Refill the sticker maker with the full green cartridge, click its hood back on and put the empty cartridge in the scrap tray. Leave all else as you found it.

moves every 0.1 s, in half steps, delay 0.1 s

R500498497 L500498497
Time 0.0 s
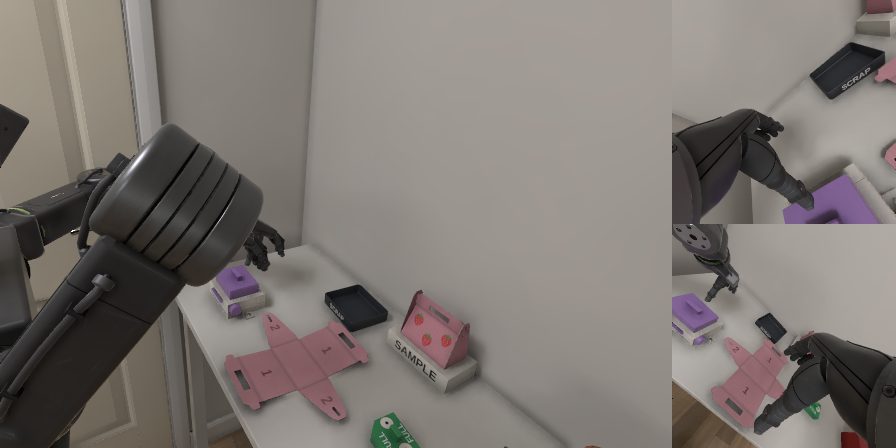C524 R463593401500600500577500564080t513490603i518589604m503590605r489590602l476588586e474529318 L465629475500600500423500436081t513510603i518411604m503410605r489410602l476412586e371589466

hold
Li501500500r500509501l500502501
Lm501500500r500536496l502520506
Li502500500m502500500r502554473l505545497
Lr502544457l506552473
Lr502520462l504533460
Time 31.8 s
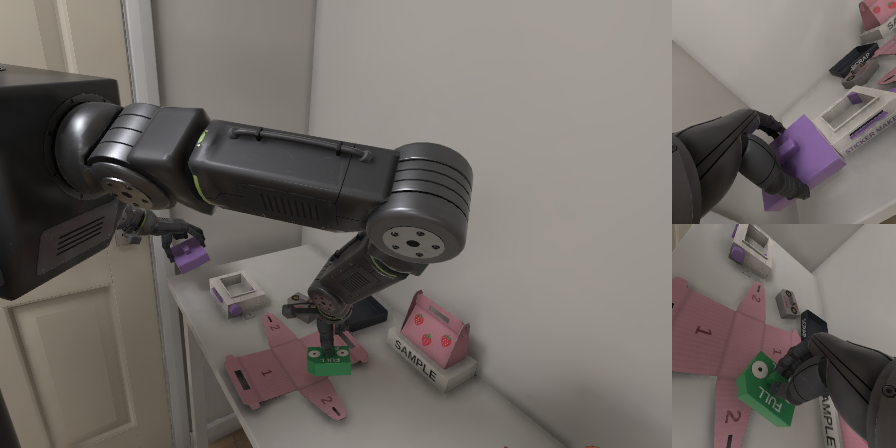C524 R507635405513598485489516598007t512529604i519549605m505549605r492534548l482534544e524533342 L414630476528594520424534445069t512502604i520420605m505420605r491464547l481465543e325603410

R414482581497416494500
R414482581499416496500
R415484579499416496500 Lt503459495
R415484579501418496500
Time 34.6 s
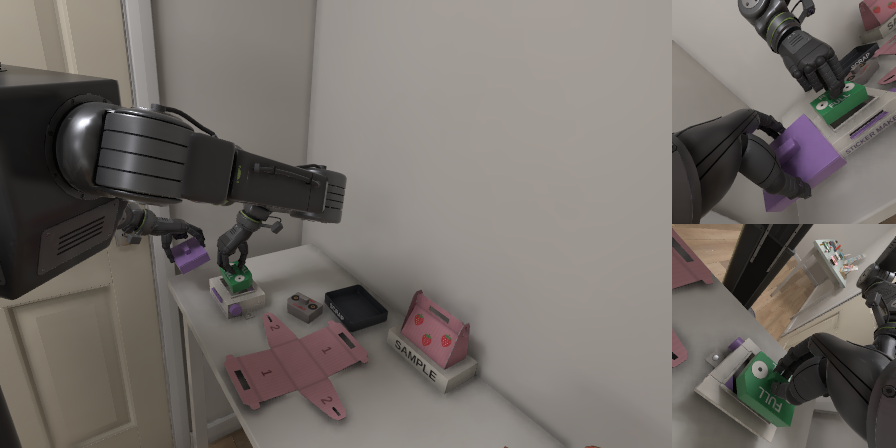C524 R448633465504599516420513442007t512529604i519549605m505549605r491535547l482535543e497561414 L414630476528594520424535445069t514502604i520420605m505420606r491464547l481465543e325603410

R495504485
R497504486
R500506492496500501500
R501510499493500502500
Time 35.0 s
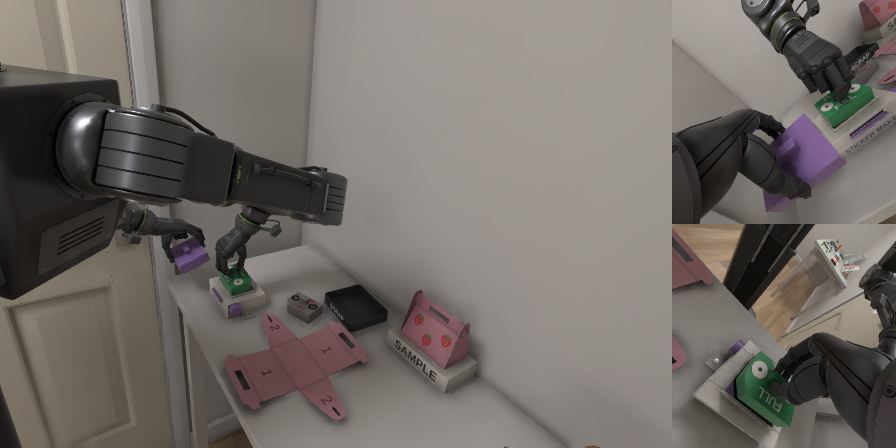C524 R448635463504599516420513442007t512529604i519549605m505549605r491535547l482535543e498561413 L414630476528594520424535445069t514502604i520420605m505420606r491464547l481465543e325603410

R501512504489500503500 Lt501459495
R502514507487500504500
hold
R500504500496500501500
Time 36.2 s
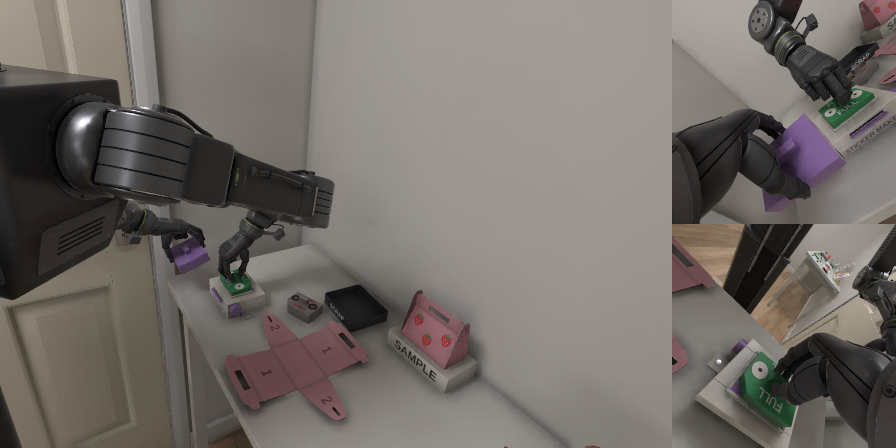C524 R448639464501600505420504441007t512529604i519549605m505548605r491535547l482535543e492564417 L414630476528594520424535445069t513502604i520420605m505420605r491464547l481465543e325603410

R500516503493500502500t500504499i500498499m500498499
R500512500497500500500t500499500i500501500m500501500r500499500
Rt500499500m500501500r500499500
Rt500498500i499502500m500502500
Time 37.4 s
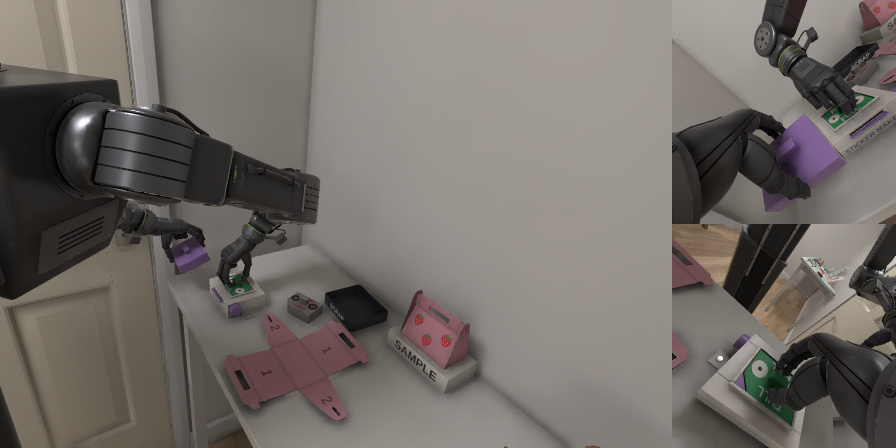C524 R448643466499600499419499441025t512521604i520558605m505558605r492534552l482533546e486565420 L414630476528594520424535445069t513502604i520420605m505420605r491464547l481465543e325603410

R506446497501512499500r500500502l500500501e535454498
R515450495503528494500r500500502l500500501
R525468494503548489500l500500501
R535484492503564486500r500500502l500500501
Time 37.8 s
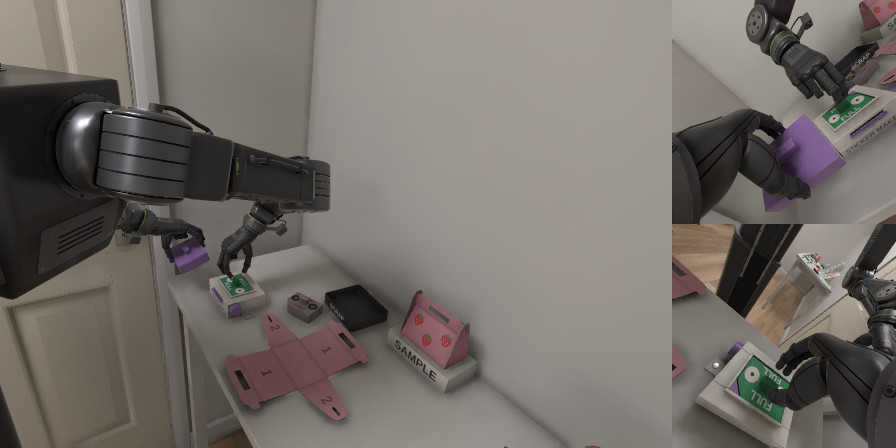C524 R449635466501600500415501447025t513520604i520558605m505558605r492534554l482533548e493558419 L414630476528594520424535445069t513502604i520420605m505420605r491464547l481465543e325603410

R541498492504576484500r500500501l500500501
R541502492504580484500l500500501
R541502492503580486500 L517496494499500501500
R542500494501580490500l501500501 L539496485493500504500
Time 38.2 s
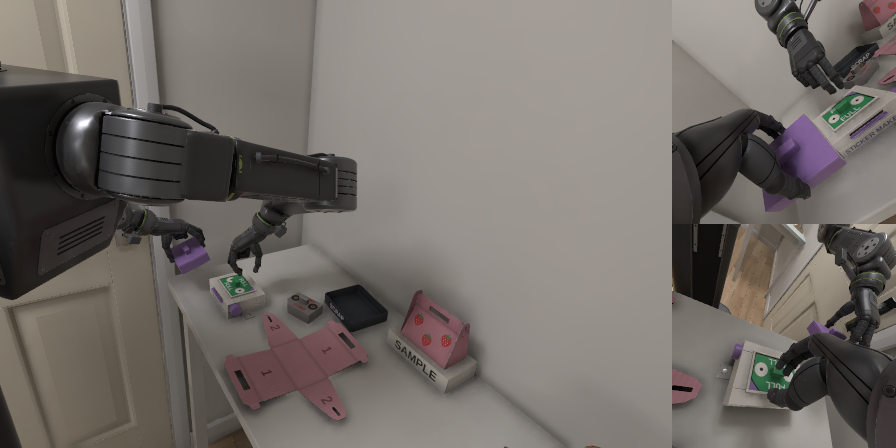C524 R457634465511599500401511488025t513520604i520558605m505558605r492534555l482533549e504554411 L414630476528594520424535445069t513502604i520420605m505420605r491464547l481465543e325603410

R544502492498580493500 L569494477490502507500
R545502493499582496500e530476468 L590492470486502509500
R545502493499582496500e525470474 L604490467485504510500e594504529
R545502493499582496500e521470478 L608490465483504512500e587488551
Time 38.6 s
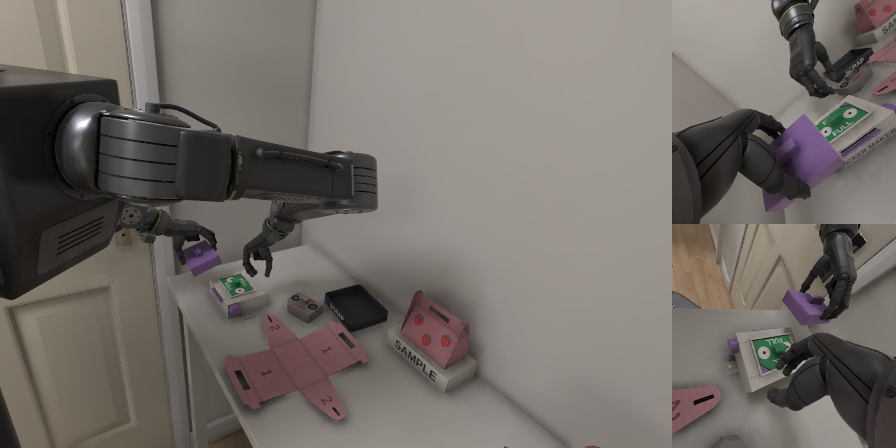C524 R464634464516599494407517532025t513520604i520558605m505558605r492534556l482533550e511550404 L423629473525595516423530444069t513502604i520420605m505420605r491464547l481465543e335605412

R545502493499582499500 L596498470485502510500e570480557
R542502494501582501500 L573510476489502509500e559482540
R542502494504582501500 L545524482493502504500e540490516
R544502492504582501500 L521534490
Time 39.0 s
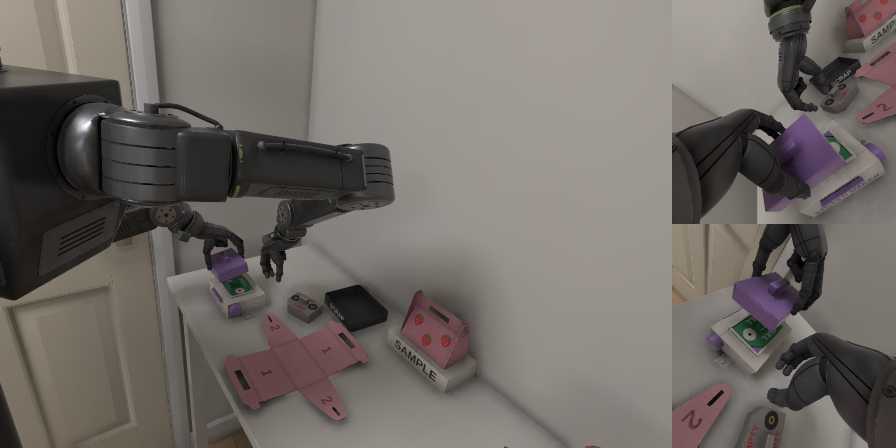C524 R474635463511598485440519578025t513520604i520558605m505558605r492534556l482533550e515545399 L443630467518598505420517442069t513502604i520420605m505420605r491464547l481465543e349602420

R544502492506582500500 L506528494
R542502491508582500500 L499514499500500500500
R544502492513580498500
R544502492517580497500 L497500500
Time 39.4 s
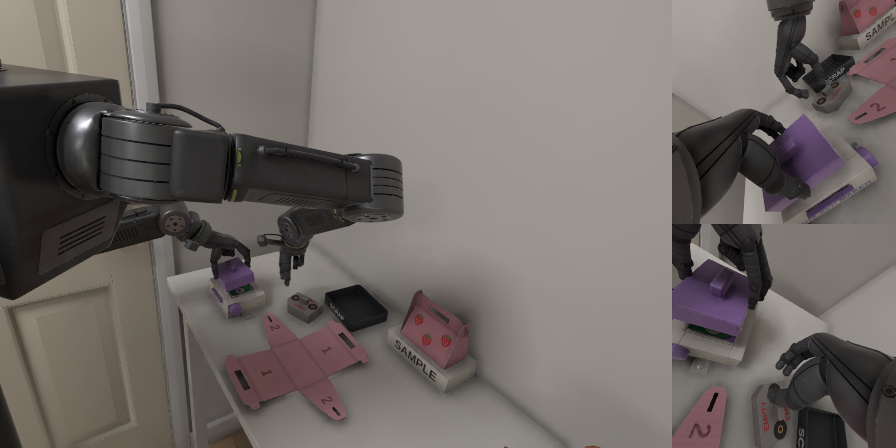C524 R482635461502599485486516598025t513520604i520558605m505558605r492534556l482533550e518548392 L446635466517598503420516443069t513502604i520420605m505420605r491464547l481465543e352602419

R541502492517578497500 Lt501459495i500522500
R538502492517576497500
R532500492513566496500
R525500494510552496500e494514503
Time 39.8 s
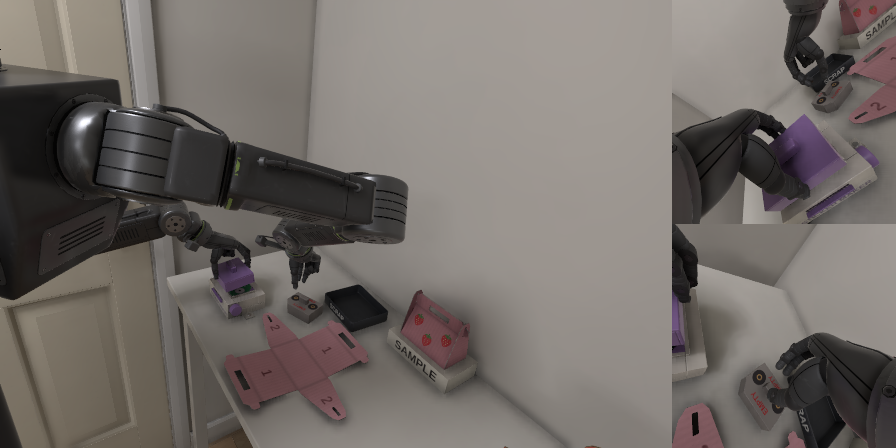C524 R490636460498600494535506594025t513520604i520558605m505558605r492534556l482533550e519554386 L446635466517598503420516443069t512502604i521420605m505420605r491464547l481465543e352602419

R514500497507532496500
hold
hold
hold
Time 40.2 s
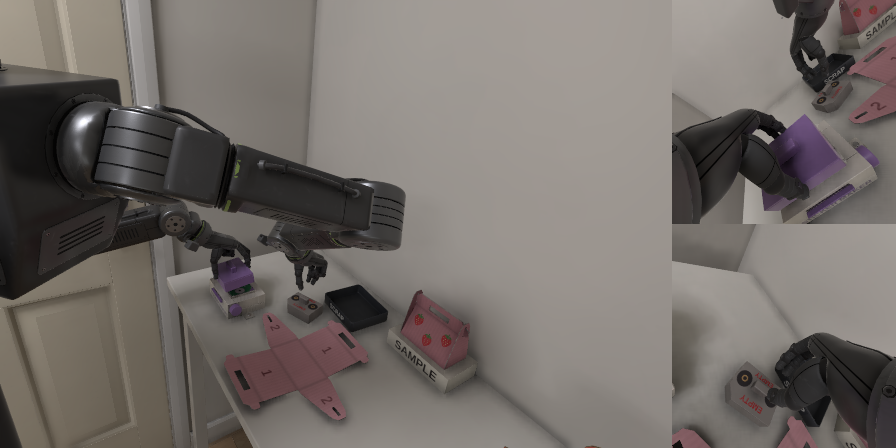C524 R494636460500600499556501583025t513520604i520558605m505558605r492534556l482533550e519556386 L446635466517598503420516443069t512502604i521420605m506420606r491464547l481465543e352602419

hold
Lt504459495i498522500
L496498499
R496496499 L494498500
hold
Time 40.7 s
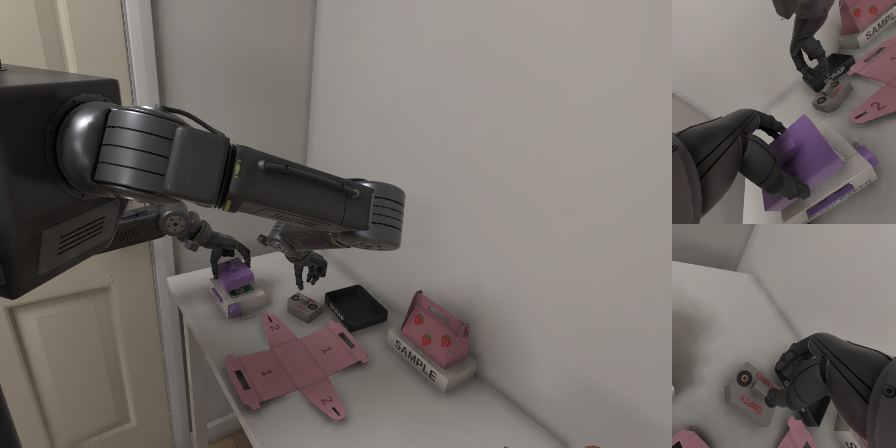C524 R494636460500600500556500583025t513520604i520558605m505558605r492534556l482533550e519556386 L446635466517598503420516443069t512502604i520420605m505420606r491464547l481465543e352602419

L496498499
hold
hold
L499506499499498499500
L499514499500498497500
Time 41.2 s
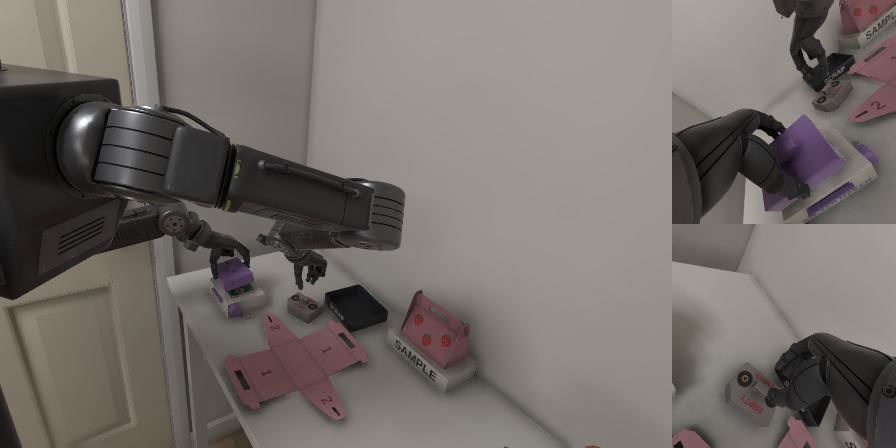C524 R493636460500600500556500583025t513520604i520558605m505558605r492534556l482533550e519556386 L445635466517598503420516443069t513502604i520420605m505420606r491464547l481465543e351602419

L500516497
L500514497
L506508497
L511502497
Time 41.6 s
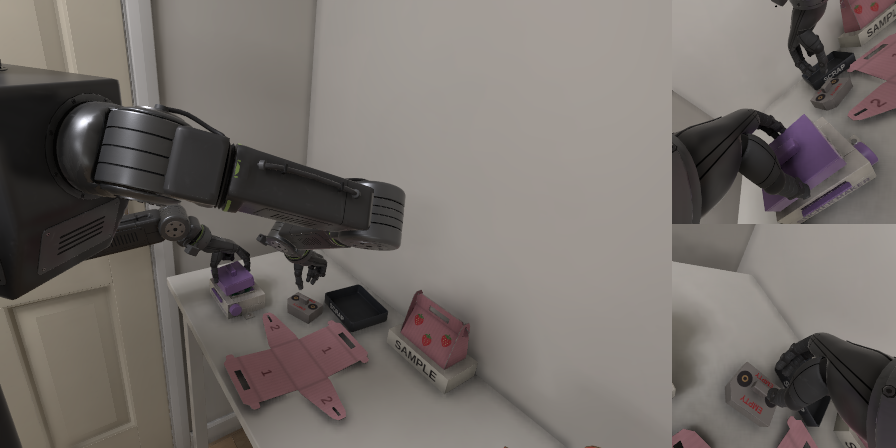C524 R493636460500600500556500583025t513520604i520558605m505558605r492534556l482533550e519556386 L446638466518598503420517442069t513502604i520420605m505420606r491464547l481465543e352603418

L513500496
L513498496
L508500494504500504500
L506502494509498505500
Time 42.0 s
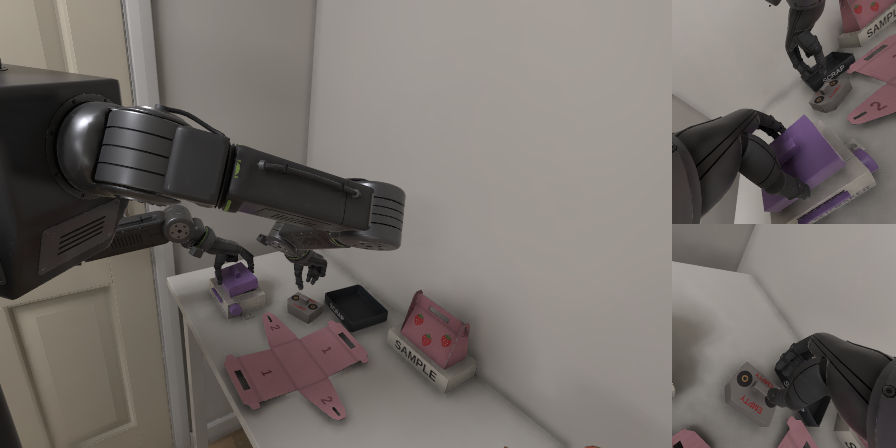C524 R493636460500600500556500583025t513520604i520558605m505558605r492534556l482533550e519556386 L448638466518598503420516442069t513502604i520420605m505420606r491464547l481465543e354603418

L506504494511498508500t504459495
L506504494510498510500
L504504499503500511500
L503504503495500511500
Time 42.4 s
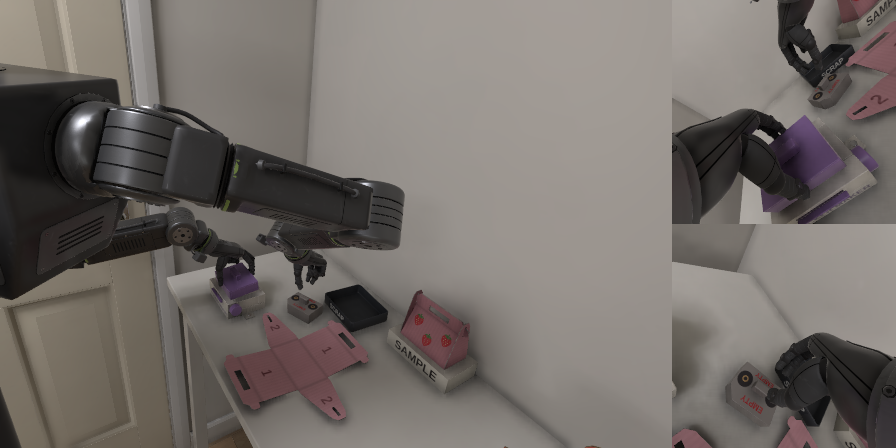C524 R493636460500600500556500583025t513520604i520558605m505558605r492534556l482533550e519556386 L449639466512599509420515442069t512502604i520421606m505420606r491464547l481465543e356603417

R499500499 L503504506490500513500
L501504504490500513500
L500502503495500509500
L497502500496500504500
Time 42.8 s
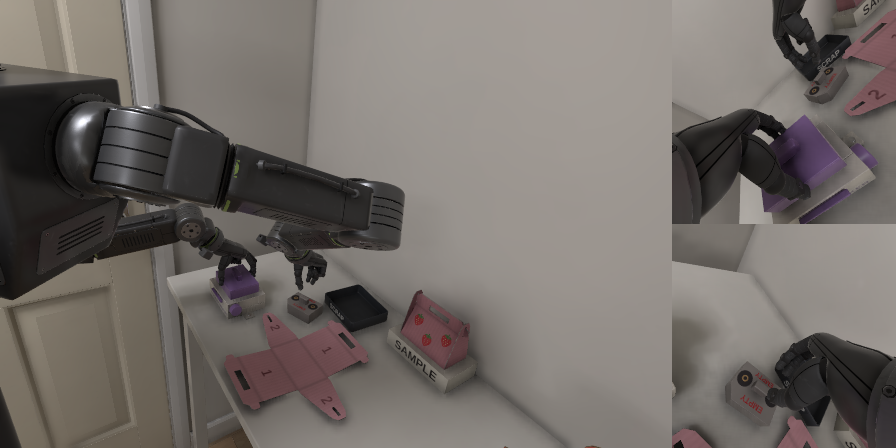C524 R493636460500600500556500583025t513520604i520558605m505558605r492534556l482533550e519556386 L449640466504600503419505442069t513502604i520421606m505421606r491464547l481465543e360601420

L496502499
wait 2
L497508497
L497514497
L497520497
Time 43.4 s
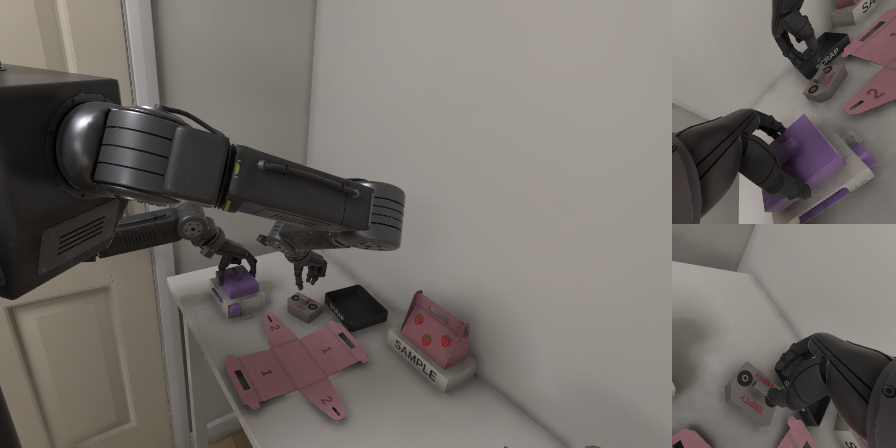C524 R493636460500600500556500583025t513520604i520558605m505558605r492534556l482533550e519556386 L449640466503600502419504442069t513502604i520421606m505421606r491464547l481465543e361601420

L499522499
L499522499
L499520499t502456494i499521500
L499512499
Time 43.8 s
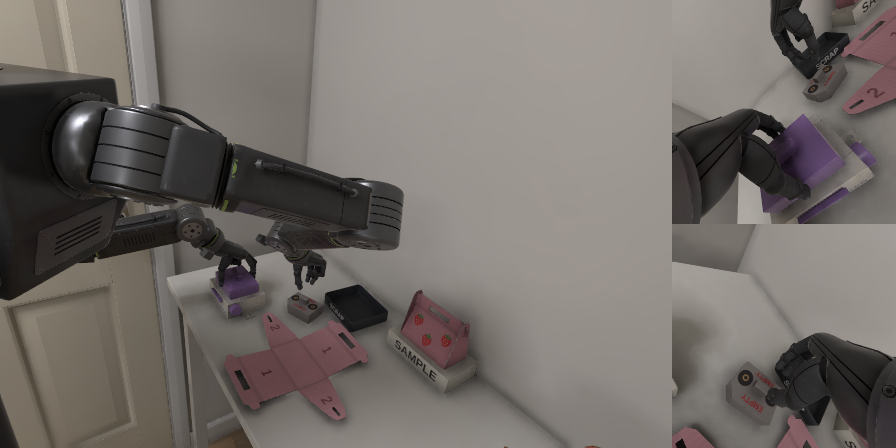C524 R493636460500600500556500583025t513520604i520558605m505558605r492534556l482533550e519556386 L449641466503600503419504442069t513502604i520421606m505421605r491464547l481465543e361600420

L499502499
hold
hold
hold
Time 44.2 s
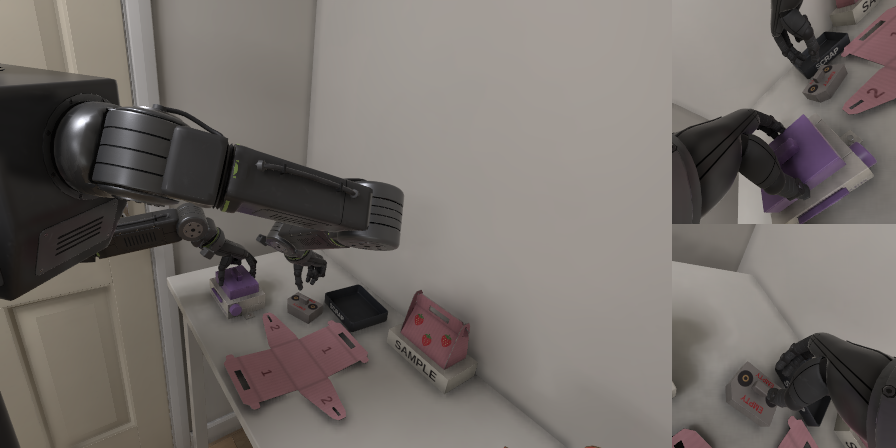C524 R493636460500600500556500583025t513520604i520558605m505558605r492534556l482533550e519556386 L449641466503600502419503441069t512502604i520421606m505421605r491464547l481465543e361601420

L499498499
L499492499
hold
hold
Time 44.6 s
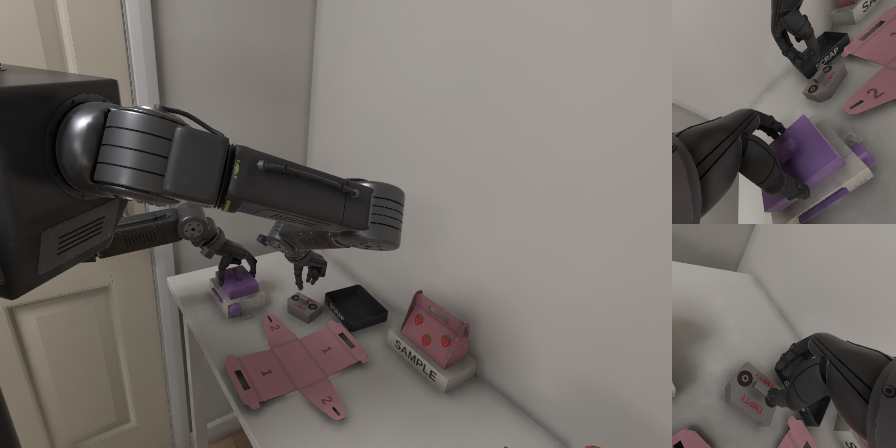C524 R493636460500600500556500583025t513520604i520558605m505558605r492534556l482533550e519556386 L449640466502600502419503441069t512502604i520421606m505421606r491464547l481465543e361601420

hold
R497514497
R497530497500502500500 L499494499
R497542497
R497542497t500503500i500497500m500497500
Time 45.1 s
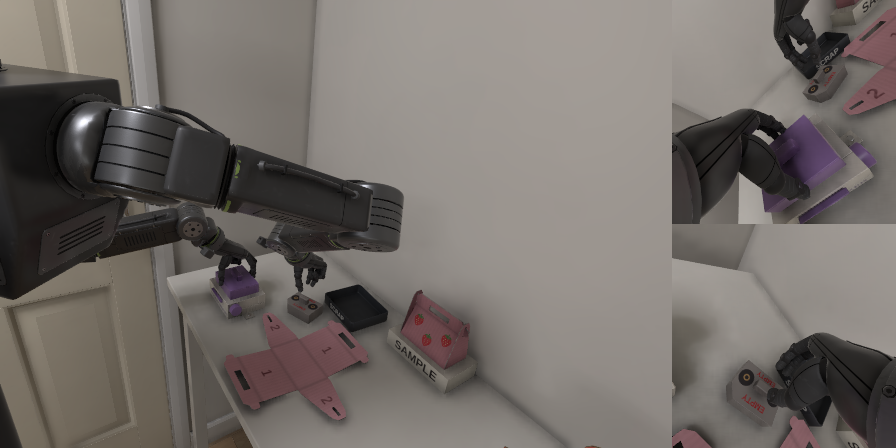C524 R493639460500600500557500582025t513520604i520558605m505558605r492534556l482533550e518557386 L449640466503600502419503441069t512502604i520421606m505420606r491464547l481465543e361601420

R497538497503502500500t500505500i500495500m500495500
R497532497i500495500m500495500
R499518499t500504500i500495500m500495500
Rt500504500i500495500m500495500
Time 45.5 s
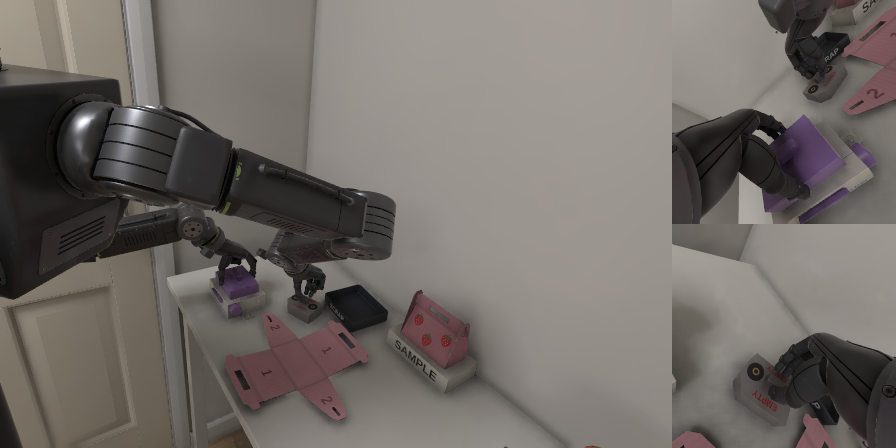C524 R493646460500600500558500582019t513524604i520555605m505555605r492534556l482533550e516561387 L449640466503600502419503441069t512502604i521421606m505420606r491464547l481465543e361601420

Rt500504500i500495500m500495500
Rt500504500i500494500m500494500
Rt500499500i500494500m500499500
R497496497t500506498i499497498m500498498 Lt502467498i498516501m500515499
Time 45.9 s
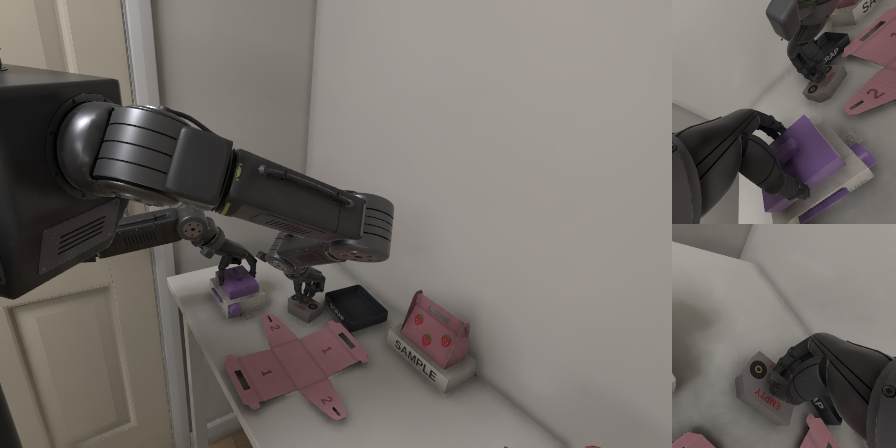C524 R493647460500600501558500582009t513527605i520549606m505549606r492534556l482533550e516562388 L449640466503600502419503441069t512502604i521421606m505420606r491464547l481465543e361601420

R500478497t501512496i499496498m500496497r500500498l500500498 L499498499t500489501i499505501m500505500
R506456500500502500500t502518494i498496497m499493496e511474500 L499500499t500501500i500499500m500499500
R530442504500512500500t502516495i499494498m499493497r500500497 Lt500501500m500499500
R560442507499522499500l501500498 L496496499t500501500i500498500m500498500
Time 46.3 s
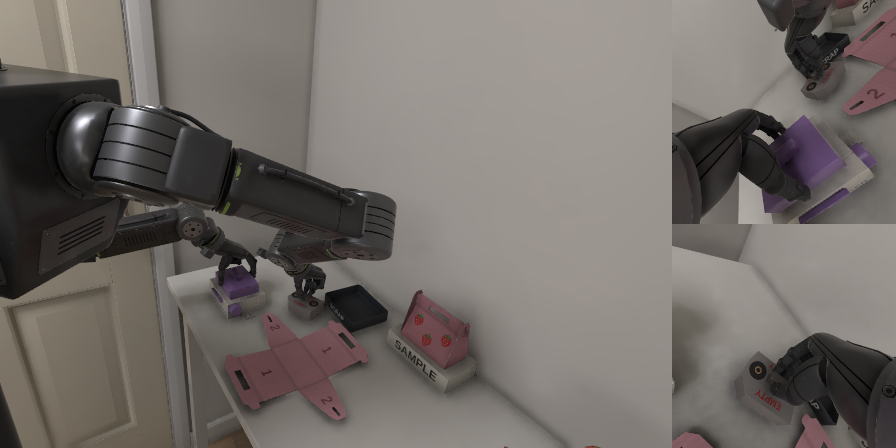C524 R494644460500600501558500581008t513528604i520548605m506549605r492534554l482533548e517560387 L449640466503600502419504441072t512504604i520420606m505420606r491464547l481465543e361601420

R589460511499530499500i499492497r500500498 L496476499t500501500i500498500m500498500
R606480513500536500500t501514495m500492497r500500498l501500498 L494454497t500504500i500496500m500494500r500500501l500501501
R612494513500540500500 L477440492504500496500t500505499i500494499m500493500r500502503l500500502e471498510
R609496513500538500500r500500498l500500498 L453440485508500489500i500495499r500501505l500501503e432502513
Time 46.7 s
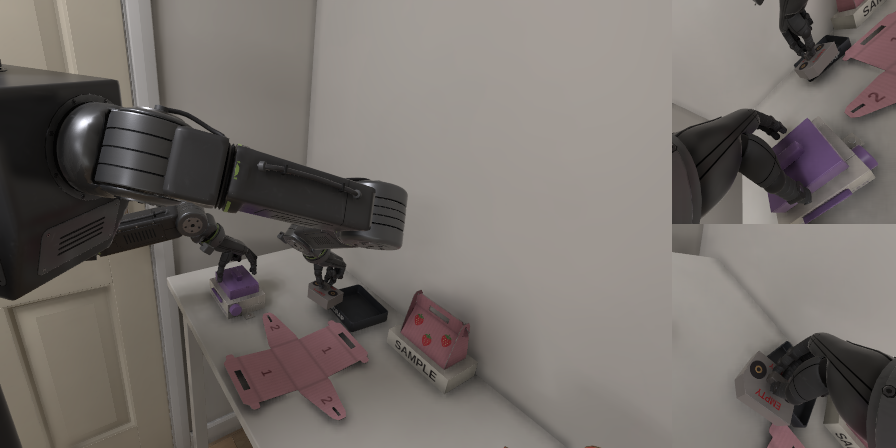C524 R505637462500600500569500573007t513529604i520548605m505549605r492533552l483533547e519555385 L449638466503600502419504441076t512506604i520417606m505418606r491464547l481465543e360601421

R589496511501532499500 L422448475514500480500r500501503l501502505e392512491
R567496509501524499500r500500498l500500498 L396456467518500473500t501501500m501499499r500500502e369520457
R537496502500514497500 L383462460521500470500r500500502l500500502
L385466461521500470500l500500501
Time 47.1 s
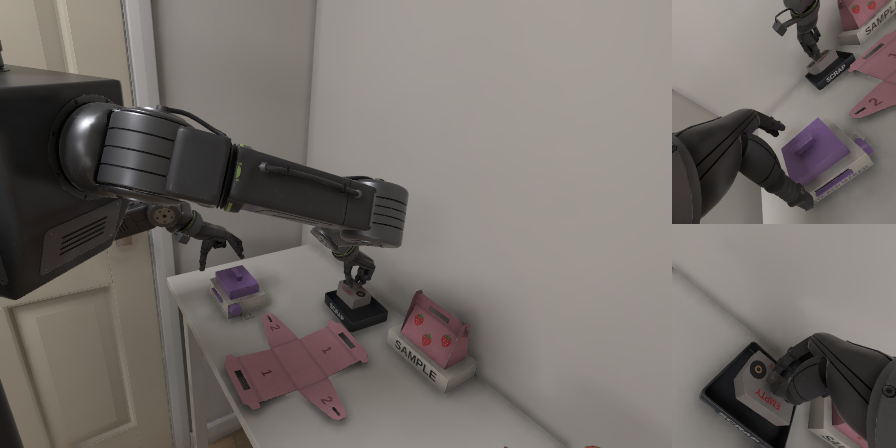C524 R526637465499600500584501554007t513529604i520548605m506549605r492533550l482533545e519555386 L438627463514599510420517442081t512511603i520412605m505411606r491466552l482467548e344603419

Rr500501499l500501499 L405472467516502474500r500500502l500500501
L427478475514502480500
L457488487r500500502l501500501
L480496495503500494500
